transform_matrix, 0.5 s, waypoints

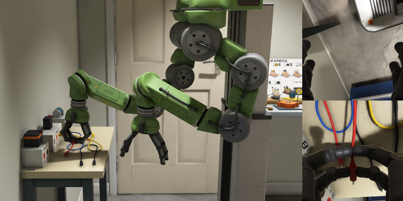R 529 -109 45, 10 1 -100, -97 22 -9, 0, tips 18 -7 130, 18 6 131, -18 11 129, -18 -10 129. L 257 113 76, 4 -9 -100, -93 35 -7, 126, tips 18 74 147, 18 -74 147, -18 -74 147, -18 74 147. Base. Camera 281 1348 550, -4 -97 -22, -100 4 1
right matrix: -0.217 -0.971 0.096 0.529 -0.976 0.219 0.011 -0.109 -0.032 -0.091 -0.995 0.045; gripper: 0.000; thumb: 0.018 -0.007 0.130; index: 0.018 0.006 0.131; middle: -0.018 0.011 0.129; ring: -0.018 -0.010 0.129
left matrix: -0.356 -0.934 0.037 0.257 -0.932 0.351 -0.089 0.113 0.070 -0.067 -0.995 0.076; gripper: 0.126; thumb: 0.018 0.074 0.147; index: 0.018 -0.074 0.147; middle: -0.018 -0.074 0.147; ring: -0.018 0.074 0.147
base: 0.000 0.000 0.000

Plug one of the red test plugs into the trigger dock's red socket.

right matrix: -0.497 -0.778 0.384 0.546 -0.832 0.553 0.042 -0.133 -0.245 -0.299 -0.922 0.110; thumb: 0.018 0.016 0.111; index: 0.018 -0.027 0.099; middle: -0.018 -0.020 0.103; ring: -0.018 0.021 0.102
left matrix: -0.356 -0.934 0.037 0.257 -0.932 0.351 -0.088 0.113 0.070 -0.066 -0.995 0.076
